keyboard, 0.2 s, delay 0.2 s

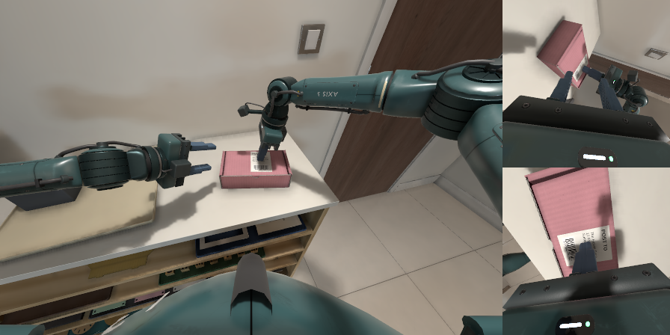R 30 354 431, -22 97 2, -3 -3 100, 0. L -113 289 349, 62 43 65, 30 -90 30, 50. Base. Head 0 43. Camera 432, 0 68 73, 100 0 0

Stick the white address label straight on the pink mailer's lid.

R> f2 L> a1
